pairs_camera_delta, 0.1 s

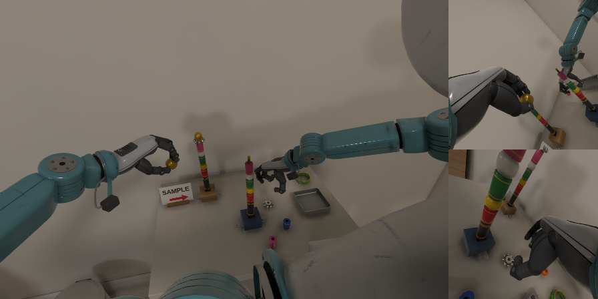R 152 131 765, -4 86 50, -68 -39 62, 28, tips 16 17 108, 16 77 110, 6 44 73. L -137 34 560, 47 37 80, -45 88 -15, 18, tips 15 -30 125, 24 -62 125, 6 -63 126. Base. Camera 635, -9 -83 -55

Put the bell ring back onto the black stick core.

R: position x=+4 y=+22 z=+24 rotation rx=+2.2 ry=-2.0 rz=-7.3 grip=+2 thumb thumb_x=+0 thumb_y=-1 thumb_z=+0 index index_x=+0 index_y=+2 index_z=-1 middle middle_x=+0 middle_y=+0 middle_z=+1 | L: position x=+0 y=+0 z=+0 grip=-15 thumb thumb_x=+2 thumb_y=-13 thumb_z=-3 index index_x=-1 index_y=+7 index_z=-2 middle middle_x=+0 middle_y=+5 middle_z=-2
